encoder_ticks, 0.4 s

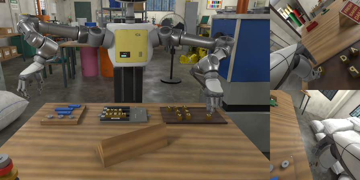R joints 57 99 -61 111 -118 75 -92, 525 -520 133, 0 0 -100, 61 -79 0, 29, tips 15 28 134, 25 73 135, 7 73 135, -11 44 72. L joints 53 72 -68 116 42 -55 65, 659 304 59, 3 0 -100, -99 11 -3, 14, tips 15 -30 134, 17 -72 135, 7 -47 80, -11 -43 71. Torso joints 655. Base. Camera 1478 -184 478, -93 14 -34, 15 99 0
2696,3172,1350,3308,706,2902,996,29,15,28,134,25,73,135,7,73,135,-11,44,72,2655,2864,1277,3369,2521,1417,2791,14,15,-30,134,17,-72,135,7,-47,80,-11,-43,71,655,0,0,2048

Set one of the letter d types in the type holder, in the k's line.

2695,3172,1350,3308,706,2901,996,29,14,28,134,26,73,135,7,73,135,-11,44,72,2632,2845,1273,3346,2500,1430,2796,14,16,-30,134,17,-72,135,7,-47,80,-11,-44,71,655,0,0,2048
